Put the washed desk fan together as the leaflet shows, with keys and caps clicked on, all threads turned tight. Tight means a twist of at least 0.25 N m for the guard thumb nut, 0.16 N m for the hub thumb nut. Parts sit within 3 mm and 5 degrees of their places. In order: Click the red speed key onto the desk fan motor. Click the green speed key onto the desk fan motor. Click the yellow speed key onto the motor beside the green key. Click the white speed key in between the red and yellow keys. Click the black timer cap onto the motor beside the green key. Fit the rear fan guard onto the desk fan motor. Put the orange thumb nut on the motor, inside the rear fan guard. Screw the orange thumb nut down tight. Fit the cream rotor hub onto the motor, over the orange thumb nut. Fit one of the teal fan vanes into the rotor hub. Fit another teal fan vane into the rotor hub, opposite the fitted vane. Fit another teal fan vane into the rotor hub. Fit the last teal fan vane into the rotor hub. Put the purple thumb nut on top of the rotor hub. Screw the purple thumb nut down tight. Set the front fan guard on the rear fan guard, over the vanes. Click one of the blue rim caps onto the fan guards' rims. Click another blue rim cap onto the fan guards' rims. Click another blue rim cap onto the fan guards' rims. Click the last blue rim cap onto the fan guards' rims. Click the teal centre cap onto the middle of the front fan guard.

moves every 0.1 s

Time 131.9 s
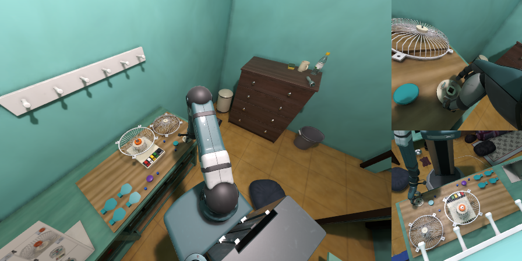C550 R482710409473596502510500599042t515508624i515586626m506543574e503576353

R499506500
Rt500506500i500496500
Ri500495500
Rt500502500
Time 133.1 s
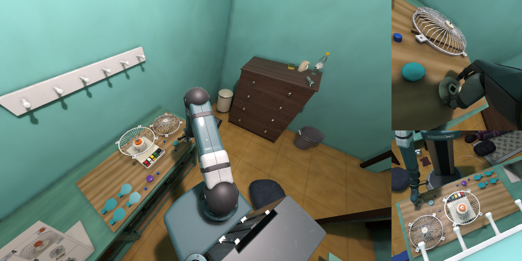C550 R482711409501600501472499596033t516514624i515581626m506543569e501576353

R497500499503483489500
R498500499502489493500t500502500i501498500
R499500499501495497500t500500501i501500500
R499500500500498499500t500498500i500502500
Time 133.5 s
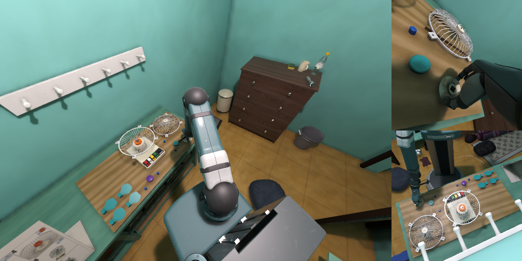C550 R481711409510599504459500591034t516513625i515581626m506543569e500576353

Rt500496500i500504500
Rt500496500i499505500
Rt500496500i500503500m500500501
Rt500497500m500500503
Rm500500504
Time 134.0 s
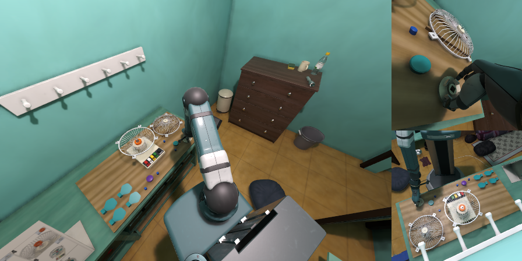C550 R481711409510599504459500591041t515509624i515586626m506543570e500576353

Rm500500504
Rm500500503
hold
hold
R501500500500502502500
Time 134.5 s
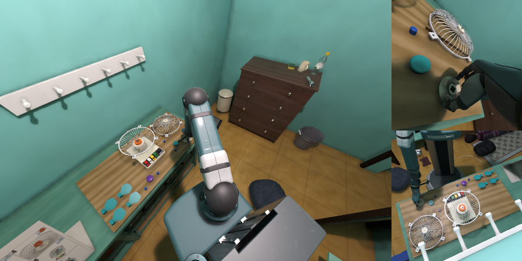C550 R481711409510599504459500591042t516508624i515586626m506543574e500576353

R501500500500504503500t500505500i500497500
R501500500499503502500
hold
Rt500504500i500497500
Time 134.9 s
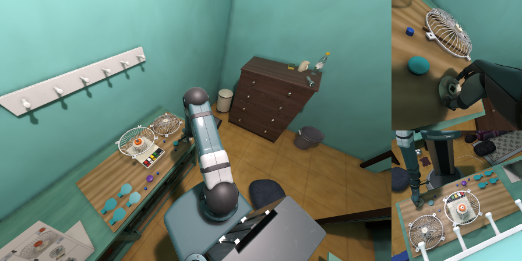C550 R481711409508600503462500593035t516513624i515583626m506543574e500576353

Ri500497500
Rt500503500i500496500
Rt500499500i500500499
Rt500507499i500493499m500500499
Rt500515498i501486498m500500497
Rt501520497i502481498
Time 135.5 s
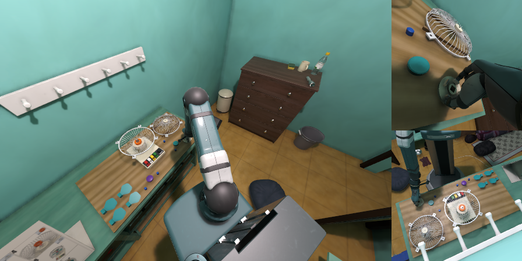C550 R481711409508600503462500593032t515515624i515580625m506543572e500576353

Rm500500497
Rt502521497i502479497m500500497
Rm500500497
Rm500500497
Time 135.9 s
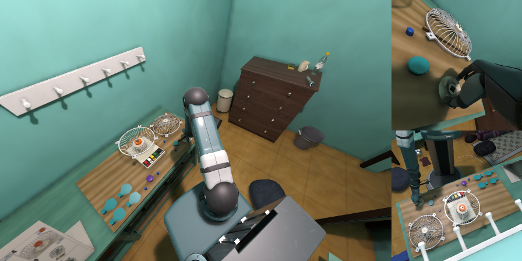C550 R481711409508600503462500593031t515515624i515580626m506543569e500576353

Rt501521496m500500497
R499497499
R498483499m500500497
R496466499500499500500
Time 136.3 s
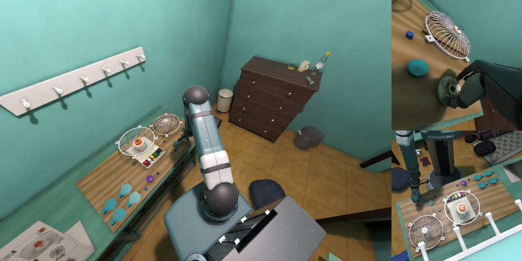C550 R481707408507600503462500593031t515516624i515580626m506543565e500574351

R490451497500498500500
R481444494500496500500m500501498
R470444491500493500500
R460449488500491500500
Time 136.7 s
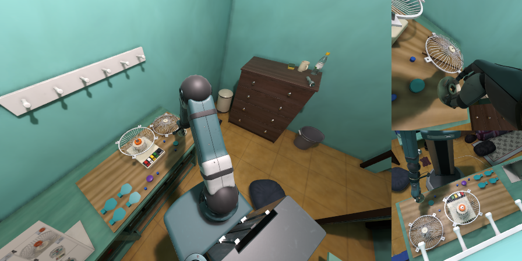C550 R472684406507600504455499589031t515516624i515580626m506544563e500558339

R451458485499490500500
R445467484499489500500
R440475482500488500500
R437481481500487500500
